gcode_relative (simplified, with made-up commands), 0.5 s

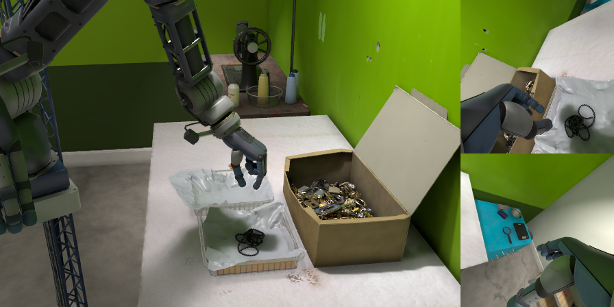R 639 67 381, 0 0 -100, 100 0 0, 81, tips 13 -10 103, 18 89 104, 3 90 105, -11 90 102. L 422 538 149, 1 1 -100, -79 -61 -1, 6, tips 12 -26 104, 13 -53 105, 6 -36 63, -8 -33 56. Camera 1139 8 645, -75 50 -43, 56 83 -1

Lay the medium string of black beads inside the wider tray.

T2 G91 G1 X0.1 Y-0.1 Z29.1
